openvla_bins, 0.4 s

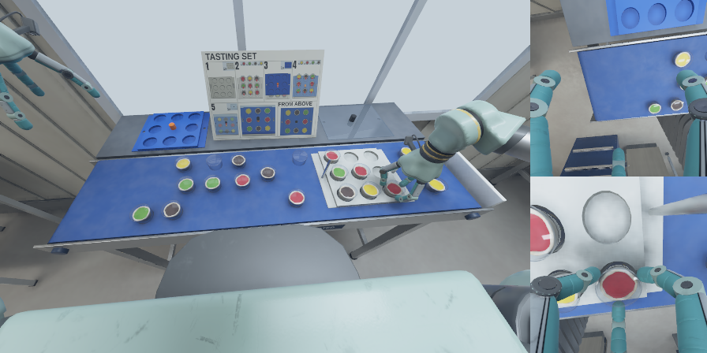R 408 34 552, 0 58 81, 83 46 -33, 51, tips 0 -33 147, 29 17 146, -29 17 146. L -496 -177 413, 0 58 81, 89 -38 27, 142, tips 0 82 147, 71 -41 147, -71 -41 147. Base. Camera 504, 0 -58 -81

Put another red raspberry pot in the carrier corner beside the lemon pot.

121 118 114 128 128 128 129 128 118 128 137 133 128 119 133 128 128 128 128 128 128 128 255 128 128 128 128 128 128 128 128 128 128 128 128
